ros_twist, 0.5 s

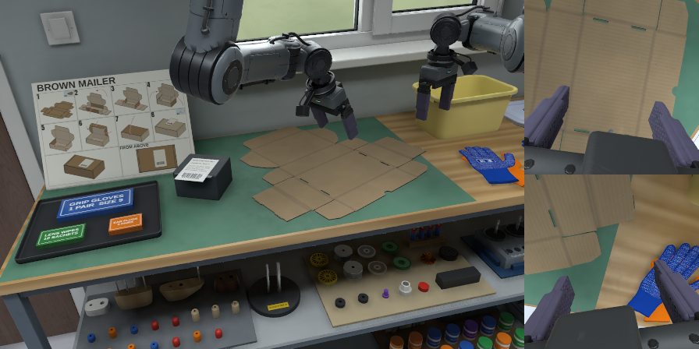R 340 -243 955, 0 0 -100, 47 -88 0, 94. L 314 31 949, 20 -37 -91, -88 -47 0, 94. Base. Camera -637 348 1376, 87 -10 -49, -15 -99 -6

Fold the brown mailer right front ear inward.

right_twist: {linear: {x: 0.001, y: 0.001, z: -0.065}, angular: {x: 0.00, y: 0.00, z: 0.00}}
right_gripper: {position: 0.094}
left_twist: {linear: {x: -0.001, y: -0.001, z: -0.066}, angular: {x: 0.00, y: 0.00, z: 0.00}}
left_gripper: {position: 0.094}
cmd_vel: {linear: {x: 0.000, y: 0.000}, angular: {z: 0.000}}
